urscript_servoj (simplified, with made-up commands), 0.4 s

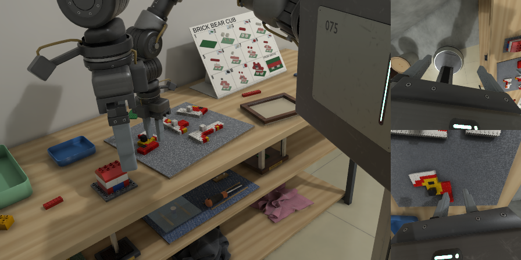R joints -53 122 11 107 -40 5 86, 405 -527 62, 0 0 -100, -68 74 0, 32. L joints 143 -11 -134 93 -30 48 -159, 485 -23 331, 0 0 -100, 0 -100 0, 110. Torso joints 718. Base. Camera 474 467 594, -17 -87 -47, -97 24 -8
right: servoj([-0.9316, 2.1270, 0.1848, 1.8748, -0.7015, 0.0950, 1.4970])
right: rq_move(180)
left: servoj([2.4883, -0.1946, -2.3410, 1.6274, -0.5198, 0.8455, -2.7830])
left: rq_move(0)
set_torso([0.718])
set_base([0.000, 0.000, 0.0000])

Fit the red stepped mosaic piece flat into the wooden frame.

right: servoj([-0.9553, 2.1302, 0.1893, 1.7715, -0.6938, 0.1628, 1.4749])
left: servoj([2.4877, -0.1954, -2.3412, 1.6260, -0.5199, 0.8463, -2.7833])
set_base([0.000, 0.000, 0.0002])
